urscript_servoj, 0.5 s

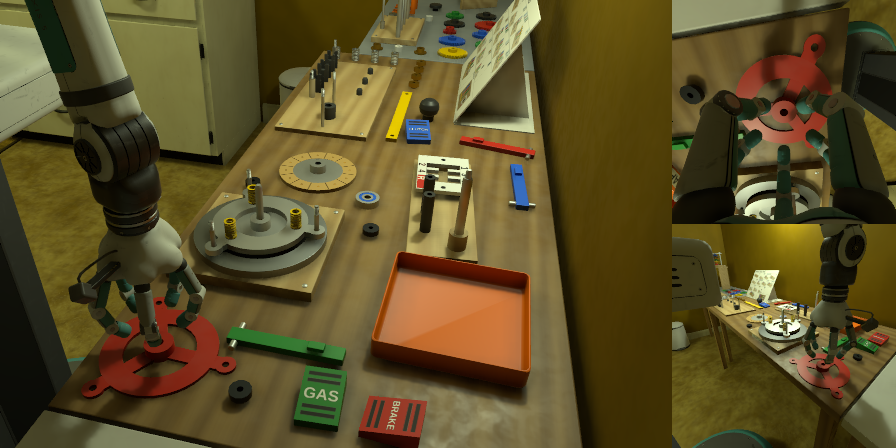R joints 19 33 131 1 16 -140, 414 -121 66, 0 0 -100, -50 86 0, 59, tips 0 -38 146, 36 -12 146, 22 30 147, -22 30 146, -36 -12 147. Torso joints 754. Camera 787 -616 613, -21 80 -56, 96 27 2
servoj([0.3343, 0.5715, 2.2929, 0.0102, 0.2735, -2.4437])
rq_move(159)
set_thumb([0.000, -0.038, 0.146])
set_index([0.036, -0.012, 0.146])
set_middle([0.022, 0.030, 0.147])
set_ring([-0.022, 0.030, 0.146])
set_little([-0.036, -0.012, 0.147])
set_torso([0.754])

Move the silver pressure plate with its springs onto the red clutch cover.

servoj([0.1835, 0.3478, 2.3462, 0.0016, 0.4431, -2.2933])
rq_move(92)
set_thumb([0.000, -0.060, 0.146])
set_index([0.057, -0.018, 0.147])
set_middle([0.035, 0.048, 0.147])
set_ring([-0.035, 0.048, 0.146])
set_little([-0.056, -0.019, 0.147])
